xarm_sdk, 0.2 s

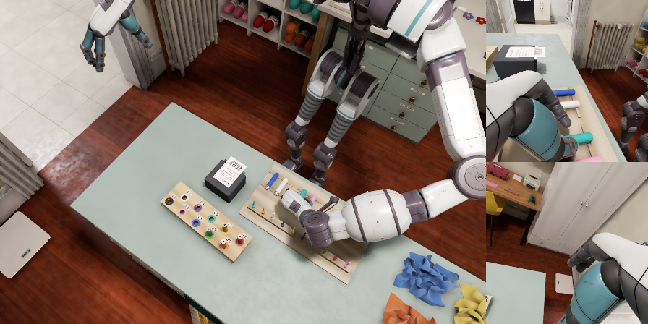R 750 -291 586, 0 0 -100, 98 -20 -1, 119, tips 21 -13 152, 30 130 154, 6 130 155. L 503 223 56, -56 -9 -82, -21 98 3, 8, tips 21 -37 153, 24 -78 155, 9 -54 93. Base. Camera 1027 414 1242, -35 -33 -87, -70 72 1
right.set_servo_cartesian([749.8, -291.4, 586.3, -179.7, -0.1, 78.4])
right.set_gripper_position(850)
right.move_thumb(21.4, -13.5, 151.9)
right.move_index(29.9, 129.6, 153.6)
right.move_middle(5.8, 130.3, 154.5)
left.set_servo_cartesian([503.4, 222.8, 55.9, 177.6, -34.7, -166.2])
left.set_gripper_position(58)
left.move_thumb(21.2, -37.5, 153.2)
left.move_index(23.6, -77.7, 154.7)
left.move_middle(8.5, -54.3, 92.9)
base.move(0.0, 0.0, 0.0)

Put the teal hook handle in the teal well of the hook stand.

right.set_servo_cartesian([749.9, -291.5, 586.0, -179.7, -0.1, 78.4])
right.move_thumb(21.3, -13.4, 152.0)
right.move_middle(5.7, 130.2, 154.5)
left.set_servo_cartesian([503.5, 221.8, 41.9, 177.6, -34.7, -166.2])
left.move_thumb(21.5, -37.6, 152.7)
left.move_index(23.5, -78.1, 154.8)
left.move_middle(8.4, -54.2, 93.2)
